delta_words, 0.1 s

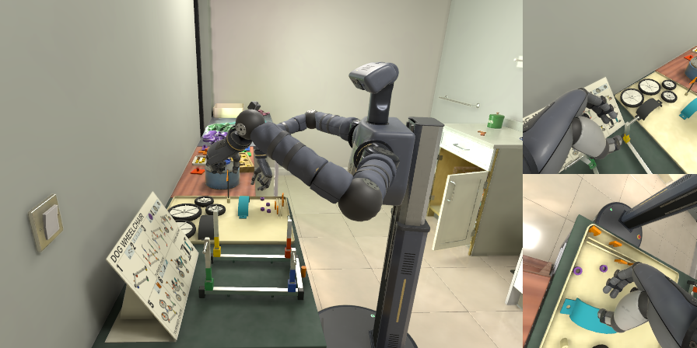R -15 617 1522, -53 85 -3, 81 49 -32, 26, tips 15 26 125, 24 67 125, 6 67 125, -10 40 66, -22 39 60. L -97 336 954, 13 87 48, 97 0 -26, 28, tips 15 -25 125, 24 -69 126, 6 -68 125, -10 -40 66, -21 -39 59. Base. Camera 1523, 0 35 94, 100 -1 0

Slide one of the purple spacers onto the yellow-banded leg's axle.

R right 8 down 12 away 12 tipaway 2 ccw 3 tipright 8 close 1t500500500i500499500m500500500r500500500l500500500 L right 0 open 1t500500500i500500500m500500500r500500499l500500500 B500500500
